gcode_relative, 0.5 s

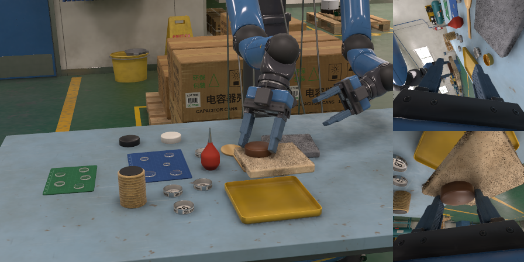R 733 -427 934, 37 -44 -82, 76 65 0, 59. L 548 -152 922, 13 -95 -27, 36 30 -88, 55. Base. Camera 1782 -917 1372, -90 30 -33, 33 94 -3

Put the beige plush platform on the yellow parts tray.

T1 G91 G1 X-0.9 Y-2.0 Z-24.9 A0.0 B0.0 C0.0 S49.0
M100 (base) -0.1 -0.3 0.0
